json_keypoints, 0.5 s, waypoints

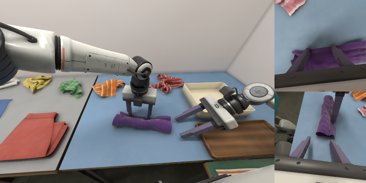R 310 -256 35, 15 72 -68, 94 -31 -13, 70. L 421 -105 13, 0 0 -100, -44 -90 0, 80. Base. Head -15 42. Camera 150 -22 427, 72 -19 -67, -26 -97 0
{"right": {"points": [292.4, -342.1, 116.9, 267.5, -241.9, 40.9, 352.5, -270.4, 29.2]}, "left": {"points": [421.5, -104.4, 133.5, 399.1, -149.5, 13.7, 443.3, -60.2, 13.3]}, "base": [0.0, 0.0, 0.000], "head": [-0.263, 0.732]}

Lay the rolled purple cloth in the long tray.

{"right": {"points": [292.6, -342.2, 116.7, 267.7, -242.0, 40.7, 352.7, -270.5, 29.1]}, "left": {"points": [437.3, -112.3, 131.5, 415.6, -156.7, 11.3, 458.8, -66.9, 11.7]}, "head": [-0.264, 0.732]}
